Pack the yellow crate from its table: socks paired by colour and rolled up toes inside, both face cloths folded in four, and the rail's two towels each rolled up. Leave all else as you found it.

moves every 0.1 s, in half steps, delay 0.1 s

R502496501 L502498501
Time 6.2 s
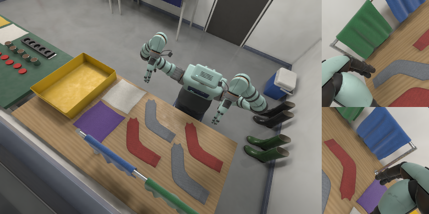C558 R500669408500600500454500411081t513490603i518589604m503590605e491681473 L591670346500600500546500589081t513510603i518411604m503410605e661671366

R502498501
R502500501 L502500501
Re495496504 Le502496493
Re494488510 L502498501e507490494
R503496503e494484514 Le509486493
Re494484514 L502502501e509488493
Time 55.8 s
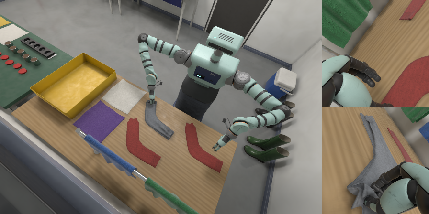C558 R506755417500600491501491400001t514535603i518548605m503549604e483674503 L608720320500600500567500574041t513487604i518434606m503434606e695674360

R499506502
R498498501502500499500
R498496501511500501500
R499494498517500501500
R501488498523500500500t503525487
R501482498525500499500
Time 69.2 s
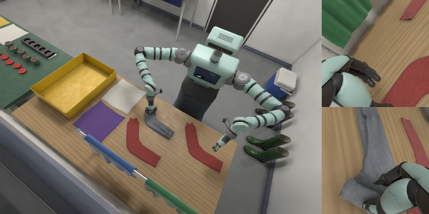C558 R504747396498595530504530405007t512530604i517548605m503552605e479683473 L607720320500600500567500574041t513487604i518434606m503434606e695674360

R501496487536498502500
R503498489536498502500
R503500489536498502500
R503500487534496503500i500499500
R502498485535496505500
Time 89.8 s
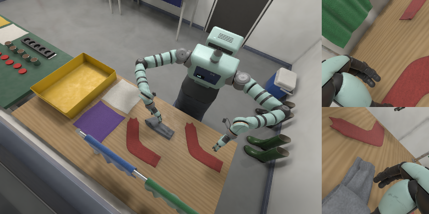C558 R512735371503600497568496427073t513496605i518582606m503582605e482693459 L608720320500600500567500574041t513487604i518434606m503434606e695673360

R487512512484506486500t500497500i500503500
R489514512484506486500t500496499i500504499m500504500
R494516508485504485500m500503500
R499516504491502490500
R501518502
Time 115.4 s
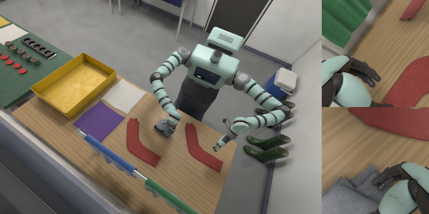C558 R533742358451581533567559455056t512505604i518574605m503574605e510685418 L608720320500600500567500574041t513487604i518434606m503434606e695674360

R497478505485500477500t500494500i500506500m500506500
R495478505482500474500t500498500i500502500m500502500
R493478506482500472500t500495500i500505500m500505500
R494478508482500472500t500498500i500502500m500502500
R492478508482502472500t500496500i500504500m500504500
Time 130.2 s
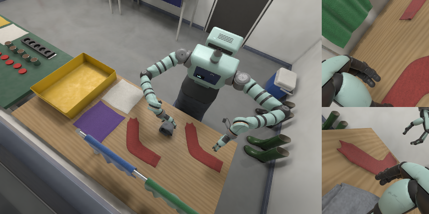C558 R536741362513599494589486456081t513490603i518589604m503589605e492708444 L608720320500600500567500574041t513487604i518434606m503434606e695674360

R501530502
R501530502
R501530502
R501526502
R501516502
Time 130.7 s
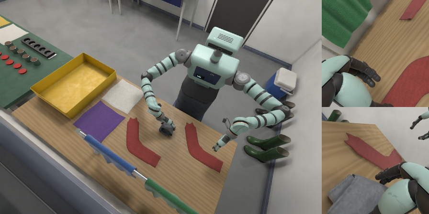C558 R536750362513599494589486456081t513489603i518589604m503589605e494713444 L608720320500600500567500574041t513487604i518434606m503434606e695674360

R501506502
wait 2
Rt500503501i500498501m500497500
Rt500507502i500497501m500498500
Rt500513503i500493502m500496500
Rt500516503i500491502m500495500
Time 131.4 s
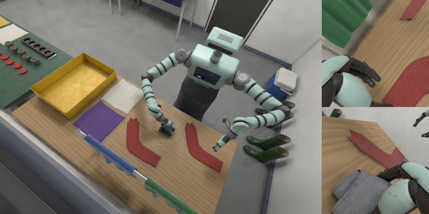C558 R536752362513599494589486456081t513493604i518587605m503588605e494713444 L608720320500600500567500574041t513487604i518434606m503434606e695674360

Rt500514502i500491502m500494500
Rt500511500i500493501m500495500
Rt500510500i500493501m500495501
Rt501515498i499490500m500494500
Rt501517497i499488500m500492500
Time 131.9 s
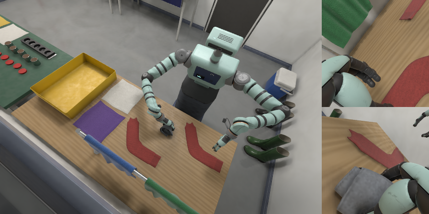C558 R536752362513599494589486456053t513512606i518575607m504580606e494713444 L608720320500600500567500574041t513487604i518434606m503434606e695674360

Rt501518496i500487499m500492499
Rt501518494i500484497m500484498
Rt500505497i500491497m500490499
Rt499487501i500505499m500501500
Rt499475502i500514500m500510501
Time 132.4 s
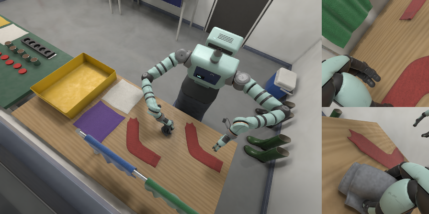C558 R536752362513599494589486456022t514528602i517560605m504564604e494713444 L608720320500600500567500574041t513487604i518434606m503434606e695674360

Rt499476502i501515500m500511501
Rt499483500m500506500
Rt500494500i500504500
hold
Rt500504500i500497500m500497500
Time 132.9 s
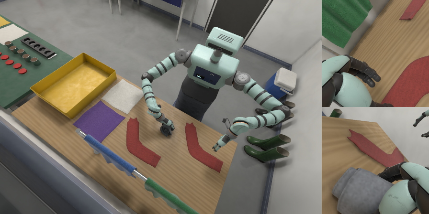C558 R536752362513599494589486456060t513503605i518576606m504575605e494713444 L608720320500600500567500574041t513487604i518434606m503434606e695674360

Rt500506500i500497500m500498500
Rt501516499i500490500m500495500
Rt502527496i499483499m500490499
Rt502525495i500483498m500489499
Rt501516496i500487497m500489498
Rt500506498i500493498m500492499
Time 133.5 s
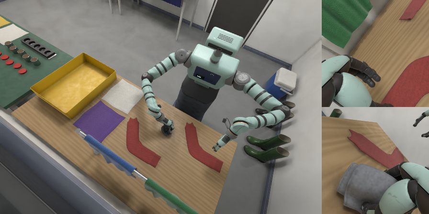C558 R536752362513599494589486456020t514528602i518559604m504563604e494713444 L608720320500600500567500574041t513487604i518434606m503434606e695674360

Rt499500501i500497500m500497500
Rt499491502i500504501m500503501
Rt499486502i500508501m500506501
Rt499486501i500508500m500506501
Rt499489501i500506500
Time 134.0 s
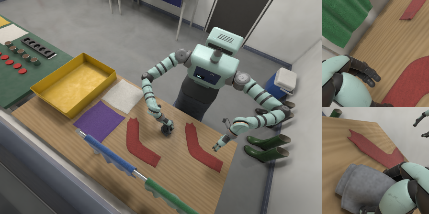C558 R536752362513599494589486456037t513515604i518565605m504566605e494713444 L608720320500600500567500574041t513487604i518434606m503434606e695674360

Rt500495500i500502500m500501500
Rt500499500
Rt500504500i500497500m500497500
Rt500507500m500499500
Rt501516498i500492499m500496499
Rt502523494i500486497m500493498
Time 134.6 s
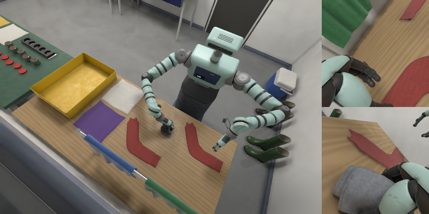C558 R536752362513599494589486456039t513514604i518565605m504565605e494713444 L608720320500600500567500574041t513487604i518434606m503434606e695674360

Rt502524493i500484497m500490498
Rm500491499
Rt501509498i499492499m500495500
Rt500505499i499494499
Rt500502500i500496499
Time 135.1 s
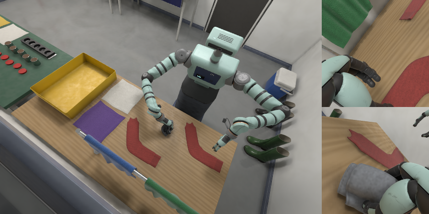C558 R536752362513599494589486456018t513527603i518556605m504558604e494713444 L608720320500600500567500574041t513487604i518434606m503434606e695674360

Rt500501500m500498500
Rt500500501i500498500
Rt500500501i500499500m500499500
Rt499500500
Ri500499500m500499500
Rt500501500
R501496502t500501500
R501488502500502500500t500501500i500499500
R499478504t500501500
R499468504500504500500
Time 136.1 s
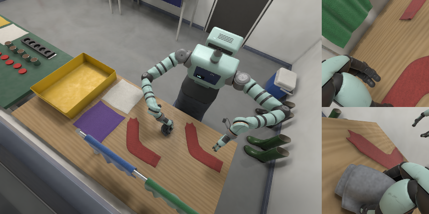C558 R536750362513599494588486455022t513523604i518557605m504557605e493712444 L608720320500600500567500574041t513487604i518434606m503434606e695674360

R499460502500506500500
R497458503500506500500t500501500i500499500
R497458505500504500500
R495458505500504500500
R493460506500506500500
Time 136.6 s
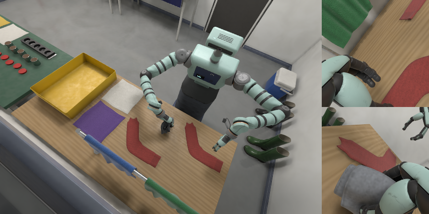C558 R535739363512599493586486451023t513522605i518557605m504557605e491706445 L608720320500600500567500574041t513487604i518434606m503434606e695674360

R493462506500506500500
R493464506500508500500
R494466508500514500500
R490468509500524500500
R487468514500528500500
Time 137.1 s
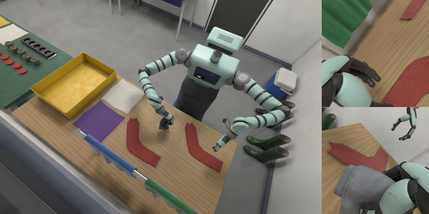C558 R533730364511599492579486440023t513522605i518557605m504557605e487701449 L608720320500600500567500574041t513487604i518434606m503434606e695674360

R486468518502530499500e483470530
R485470521502532499500e484466532
R482470524500532500500
R479472529500530500500
R478472531502530501500
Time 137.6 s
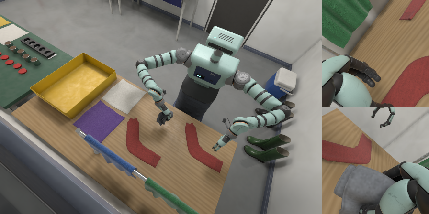C558 R528723369508599490560487421023t513522605i518557605m504557605e483694457 L608720320500600500567500574041t513487604i518434606m503434606e695673360

R474472534502530501500
R473472537502532499500
R472472541502532499500
R469474544502530501500
R467476547502530501500
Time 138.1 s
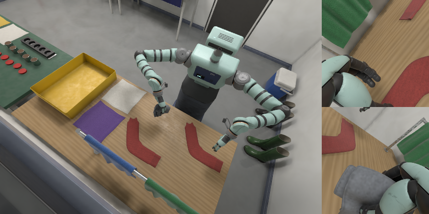C558 R521717379505599490534489407023t513522605i518557605m504557605e480684470 L608720320500600500567500574041t513487604i518434606m503434606e695673360

R466476547502530499500
R462476550502532499500
R463478554502532501500
R462480556502530501500
R460480557502530501500
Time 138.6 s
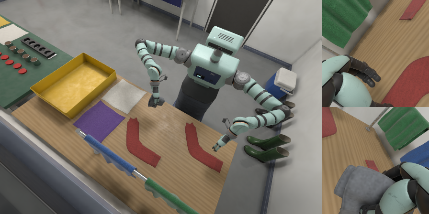C558 R509711394501599490502490401023t513522605i518557605m504557605e481671490 L607720320500600500567500574041t513487604i518434606m503434606e695673360

R461482555502528501500
R464486550502526499500
R472488539502520499500
R480492531502516501500
R488494518
